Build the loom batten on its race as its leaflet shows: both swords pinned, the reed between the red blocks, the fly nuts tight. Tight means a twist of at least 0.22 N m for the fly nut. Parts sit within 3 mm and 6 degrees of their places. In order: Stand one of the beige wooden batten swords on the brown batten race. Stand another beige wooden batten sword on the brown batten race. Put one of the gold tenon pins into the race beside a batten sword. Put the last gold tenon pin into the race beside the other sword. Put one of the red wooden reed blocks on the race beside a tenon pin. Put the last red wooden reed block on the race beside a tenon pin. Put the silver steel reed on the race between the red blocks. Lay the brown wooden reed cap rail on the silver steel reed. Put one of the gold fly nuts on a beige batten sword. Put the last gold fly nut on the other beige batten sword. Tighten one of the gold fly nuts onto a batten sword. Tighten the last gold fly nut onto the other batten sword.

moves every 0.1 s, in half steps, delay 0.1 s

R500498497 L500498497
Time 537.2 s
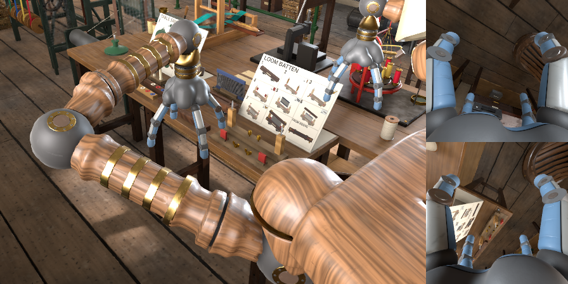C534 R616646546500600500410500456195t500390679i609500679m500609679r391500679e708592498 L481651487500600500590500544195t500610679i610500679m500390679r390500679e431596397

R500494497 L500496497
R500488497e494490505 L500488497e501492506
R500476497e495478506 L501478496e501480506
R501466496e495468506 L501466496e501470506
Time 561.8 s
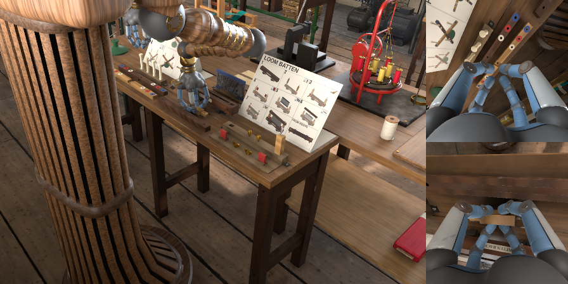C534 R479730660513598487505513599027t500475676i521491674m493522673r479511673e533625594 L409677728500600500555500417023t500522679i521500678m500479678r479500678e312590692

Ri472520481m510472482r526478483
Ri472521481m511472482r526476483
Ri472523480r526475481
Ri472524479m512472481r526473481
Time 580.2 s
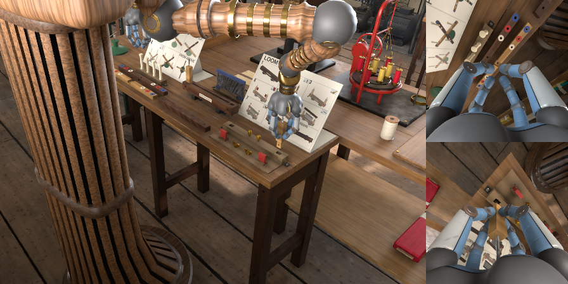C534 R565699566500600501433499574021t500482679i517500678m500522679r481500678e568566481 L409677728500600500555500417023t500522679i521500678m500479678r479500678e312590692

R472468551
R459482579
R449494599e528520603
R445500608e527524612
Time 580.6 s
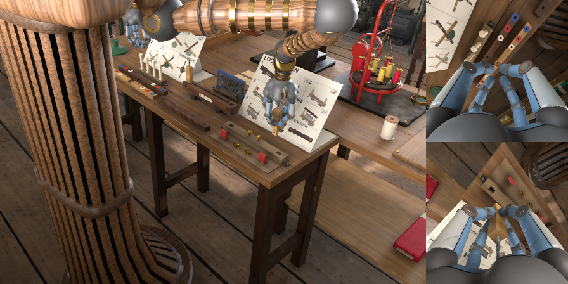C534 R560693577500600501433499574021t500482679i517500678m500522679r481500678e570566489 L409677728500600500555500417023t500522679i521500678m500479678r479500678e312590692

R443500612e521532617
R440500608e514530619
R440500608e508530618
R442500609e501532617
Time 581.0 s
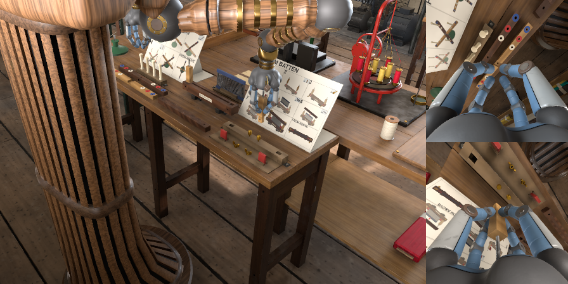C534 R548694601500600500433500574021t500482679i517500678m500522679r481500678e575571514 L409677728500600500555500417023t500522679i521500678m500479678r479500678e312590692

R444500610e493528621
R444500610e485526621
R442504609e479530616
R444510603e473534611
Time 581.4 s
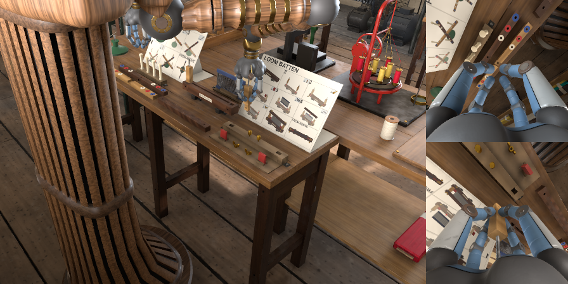C534 R534694629499600500433500574021t500482679i517500678m500522679r481500678e572578546 L409677728500600500555500417023t500522679i521500678m500479678r479500678e312590692

R452512589m499457467
R460514568503498500500
R474512543
R485508524
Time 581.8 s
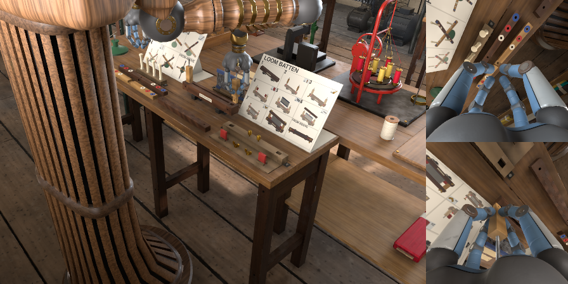C534 R524697646500600500433500574021t500482679i517500678m500522679r481500678e567583560 L409677728500600500555500417023t500522679i521500678m500479678r479500678e312590692

R492504511
R495502504
R499500502
hold
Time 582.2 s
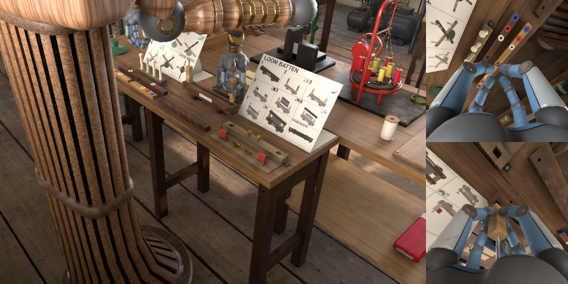C534 R522699650500600501432499574021t500482679i517500678m500522679r481500678e566585564 L409677728500600500555500417023t500522679i521500678m500479678r479500678e312590692

hold
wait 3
R501498496
R502498494t500530480i462501472m499456466r540499470
hold
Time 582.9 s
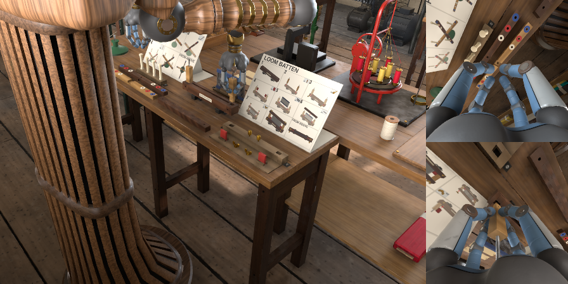C534 R522699650500600501432499574021t500482679i517500678m500522679r481500678e566586564 L409677728500600500555500417023t500522679i521500678m500479678r479500678e312590691

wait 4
Rt500529480i463501472m499457467r539500470
hold
hold
R501502496t500530480i462501472m498456466r540499470e496498509
R501506496
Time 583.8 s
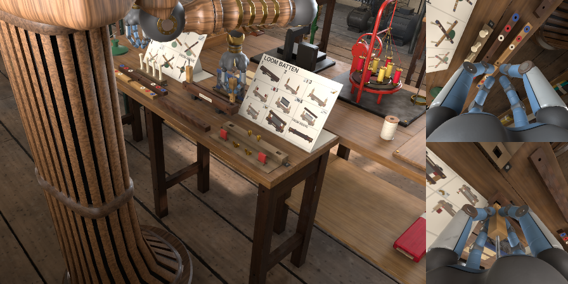C534 R522699650500600501432499574021t500482679i517500678m500522679r481500678e566585564 L409677728500600500555500417023t500522679i521500678m500479678r479500678e312590691

R500508497502500501500
R500510497
R501510496
R501510496
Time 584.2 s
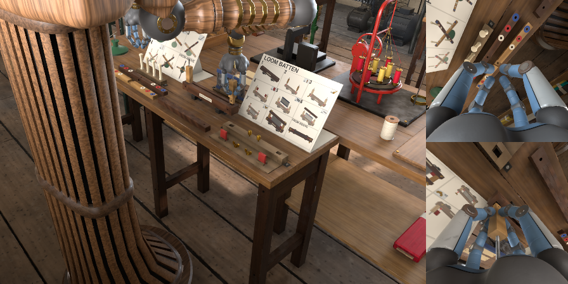C534 R522701650499600501433499574021t500482679i517500678m500522679r481500678e566586564 L409677728500600500555500417023t500522679i521500678m500479678r479500678e312590692

R500510497
R500510497t500529480i463500473r539500471
R500510497
R501510496
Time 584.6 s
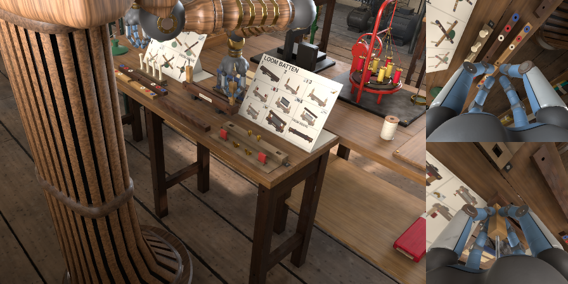C534 R522704650499600501432499574021t500482679i517500678m500522679r481500678e565588564 L409677728500600500555500417023t500522679i521500678m500479678r479500678e312590691

R501508496
R500508497
R500510497
R500510497
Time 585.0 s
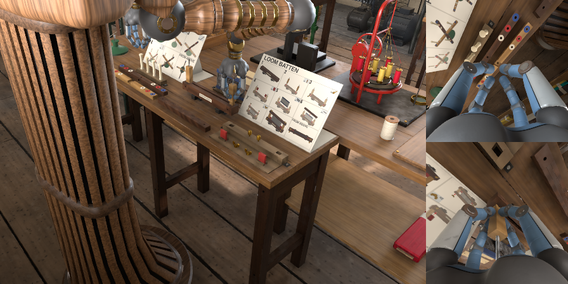C534 R522706649499600501432499574021t500482679i517500678m500522679r481500678e565590564 L409677728500600500555500417023t500522679i521500678m500479678r479500678e312590691

R501510496
R501510496
R500510497
R500510497
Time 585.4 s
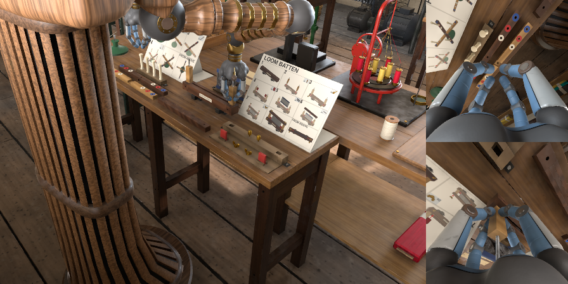C534 R522709649499600501433498574021t500482679i517500678m500522679r481500678e565592565 L409677728500600500555500417023t500522679i521500678m500479678r479500678e312590691

R500510497
R501508496
hold
R500498497t500530479m499456465r540500470
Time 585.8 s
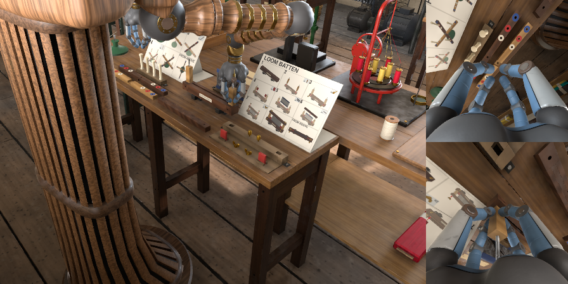C534 R522710649499600501432498574021t500482679i517500678m500522679r481500678e565593565 L409677728500600500555500417023t500522679i521500678m500479678r479500678e312590692

hold
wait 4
R501498496t500519489i476500485m499471482r526500484
Rt500503499i495500498m500494498r505500498
Rt500499500i501500500m500501500r499500500
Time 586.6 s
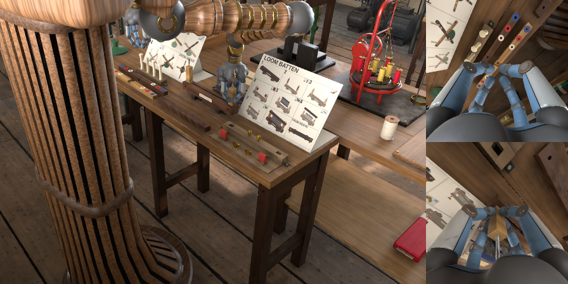C534 R522710649499600501433499574021t500481679i517500678m500522679r481500678e565593565 L409677728500600500555500417023t500522679i521500678m500479678r479500678e312590691

Rt500499500i501500500m500501500r499500500
Rt500499499i501500499m500501499r499500499
R501498498t500498499i502500499m500501499r499500499
Rt500492499i508500499m500506499r493500499
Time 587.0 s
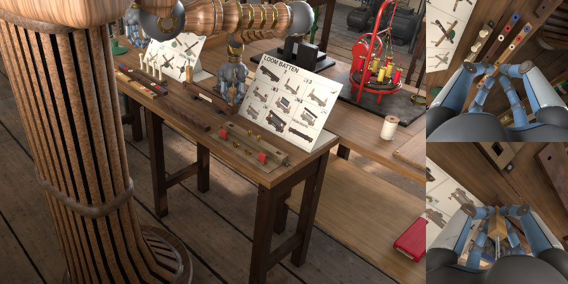C534 R522710649499600501432499574027t500478679i520500678m500525679r478500679e565593565 L409677728500600500555500417023t500522679i521500678m500479678r479500678e312590692

R500498497t500489500i513500500m500510499r489500500
Rt500492500i510500501m500507500r492500500
Rm500503500
R500484497r499500501
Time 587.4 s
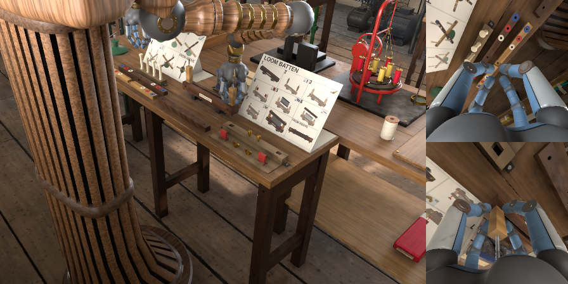C534 R522710649499600501432499574045t500468678i531500678m500533678r469500678e565593565 L409677728500600500555500417023t500522679i521500678m500479678r479500678e312590692

R500458497m500499500
R502424497
R502394497e509434492
R504384488499496502500t500504500i496500500m500496500r506500499e511428481
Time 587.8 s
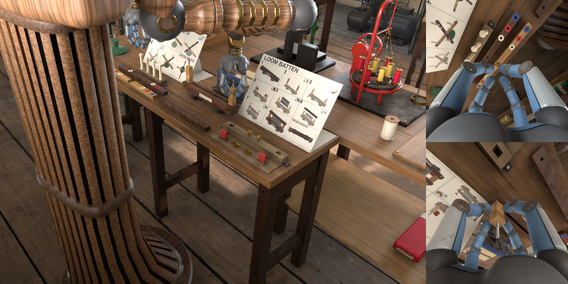C534 R522698649499600502433498574044t500468678i532500679m500532678r468500679e566588563 L409677728500600500555500417023t500522679i521500678m500479678r479500678e312590691

R511394471498490503500e513436465
R527424443496478505500t500504500i495500500m500496500r505500500
R545466409495462506500t500504500i495500500m500496500r504500500
R559490387494452508500t500504500i496500500m500496500e525486399
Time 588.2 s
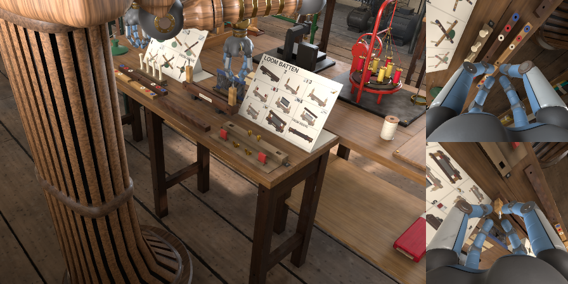C534 R526679641497600500424498565036t500473678i527500679m500528679r474500679e569573554 L409677728500600500555500417023t500522679i521500678m500479678r479500678e312590691

R563502377494448508500t500503499i495500498m500495498r505500498e521488391
R561506376494448508500t500511495i484500492m500484492r517500492e514490393
R560506375492448507500t500501499i498500499m500498499r502500499e508494399
R559508380494448508500t500505497i492500496m500492496r508500496e502496402
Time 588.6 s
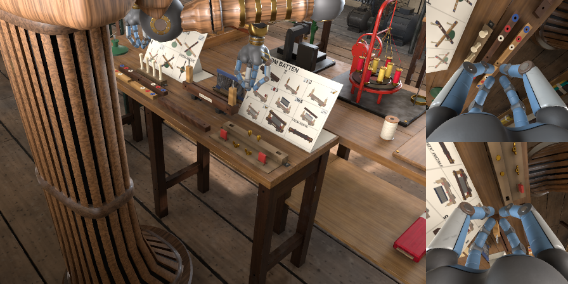C534 R540679615493600495405495531016t500481676i516500675m500517674r485500675e574570530 L409677728500600500555500417023t500522679i521500678m500479678r479500678e312590691

R554514386496446509500t500495503i508500504m500507504r491500504e498502404
R547524403502448514500t500500501i500500501m500500501r500500501e495514409
R537536426509450519500t500505498i493500497m500493497r507500497
R528546449515452523500t500498501i504500502m500504502r495500502
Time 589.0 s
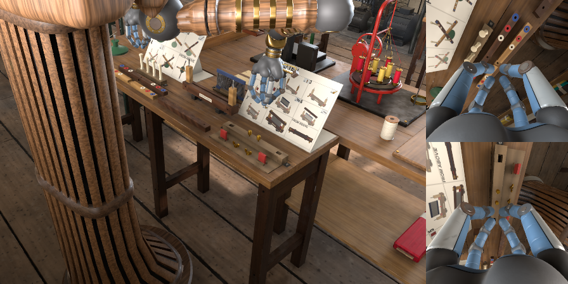C534 R550683592487599491401486492020t500479677i519500676m500519676r482500676e574570507 L409677728500600500555500417023t500522679i521500678m500479678r479500678e312590691

R518556466518456526500
R511560481523458527500t500494503m500508504r491500504
R506562489524460528500e489582474
R503560492523464529500
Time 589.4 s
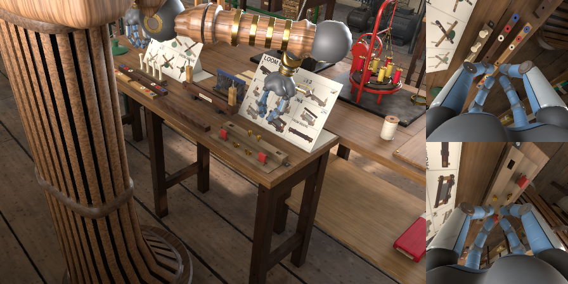C534 R554696586469595498414471458027t500477678i523500678m500523678r477500678e571585492 L409677728500600500555500417023t500522679i521500678m500479678r479500678e312590692

R502554497521468525500
R501544498517474520500
R498528499512482514500
R498516499507490508500
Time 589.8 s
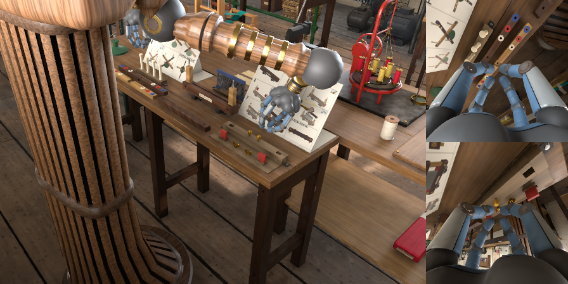C534 R554707586451587503433464435028t500476679i523500678m500523678r477500679e568604490 L409677728500600500555500417023t500522679i521500678m500479678r479500678e312590692

R501508498
R498502499502498501500
hold
hold
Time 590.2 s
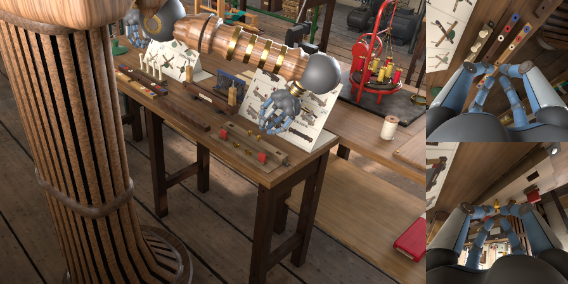C534 R554708586449586503436464432028t500476679i523500678m500523678r477500679e568606490 L409677728500600500555500417023t500522679i521500678m500479678r479500678e312590692

hold
hold
hold
R497500500
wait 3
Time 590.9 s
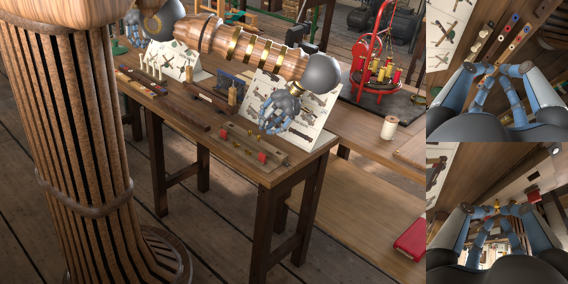C534 R553708586449586503435464433028t500476679i523500678m500523678r477500679e568606490 L409677728500600500555500417023t500522679i521500678m500479678r479500678e312590692

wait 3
R491516498500500497500e502502511
R486534499e501510516
R480542500
R477542501
R480532500
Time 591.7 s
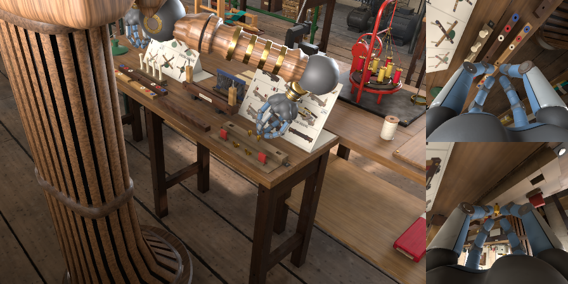C534 R551715586450587502435465433028t500476679i523500678m500523678r477500679e568608492 L409677728500600500555500417023t500522679i521500678m500479678r479500678e312590692

R487520498
R491510498
R493506500t500503500i498500500m500498500r502500500
Rt500505500i496500500m500496500r504500500
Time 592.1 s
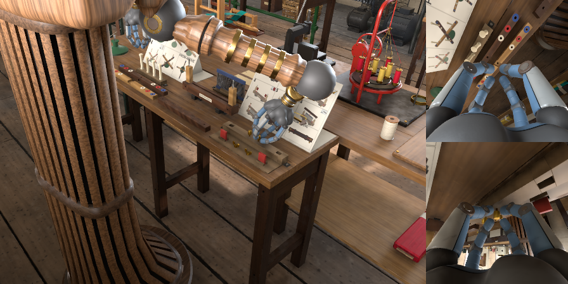C534 R548720587450587503435465433028t500476679i523500678m500523679r477500679e567612493 L409677728500600500555500417023t500522679i521500678m500479678r479500678e312590692

Rt500505500m500496500r505500500
Rt500505500i496500500m500495500r505500500
Rt500505500i496500500m500495500r505500500
Rt500505500i496500500m500495500r505500500
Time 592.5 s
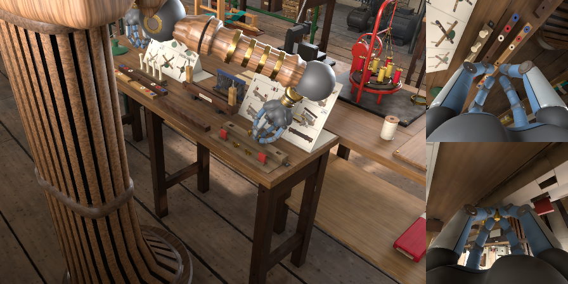C534 R548720587450587503435465433018t500482679i519500679m500519679r481500679e567612493 L409677728500600500555500417023t500522679i521500678m500479678r479500678e312590692

Rt500501500i499500500m500499500r501500500
Rt500511492i484500490m500482489r517500489
Rt500523484i468500477m500467476r532500476
Rt500530478i459500467m500458465r541500466
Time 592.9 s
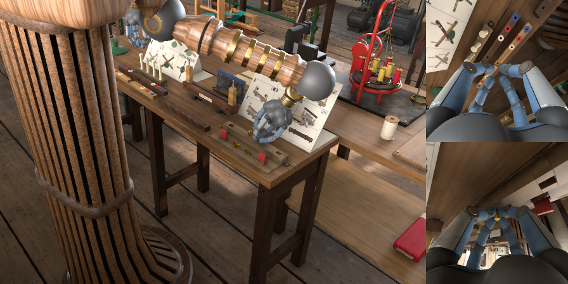C534 R548720587450587503435465433013t500484679i517500679m500517679r484500679e567612493 L409677728500600500555500417023t500522679i521500678m500479678r479500678e312590692

Rm499459467r539501468
Rt500528480m499460468r538501469
hold
Ri461499469
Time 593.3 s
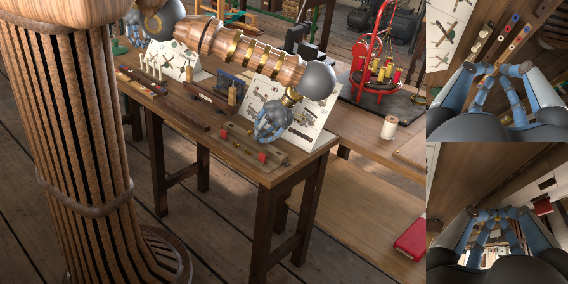C534 R548720587451587503435465433010t500486677i516501677m501515678r486499677e567612492 L409677728500600500555500417023t500522679i521500678m500479678r479500678e312590692

hold
R497496498
R497490498
R497482498r538502470
R497474498
R497468498e506480502
